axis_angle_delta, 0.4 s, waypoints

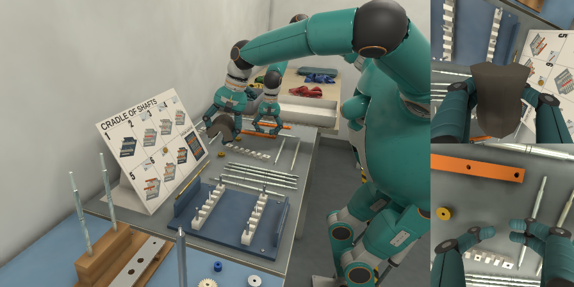R 440 -160 56, 1 0 -100, -100 2 -1, 20, tips 0 -19 130, 12 18 131, -12 18 131. L 581 262 219, 27 0 -96, 96 0 27, 25, tips 0 22 146, 12 -20 147, -12 -20 147. Base. Camera 459 1000 554, 16 -89 -43, -98 -18 1

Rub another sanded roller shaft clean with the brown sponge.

right position: -0.1 0.1 0.0; rotation: -0.66 -0.75 0.06 0.1; gripper: 2.0; thumb: 0.0 0.0 0.0; index: 0.0 -0.1 0.0; middle: 0.0 -0.1 0.0
left position: -0.1 0.1 0.0; rotation: -0.56 -0.83 -0.04 0.1; gripper: 2.1; thumb: 0.0 -0.3 -0.1; index: 0.0 0.2 -0.1; middle: 0.0 0.2 0.0
base: -6.3 6.0 -7.0
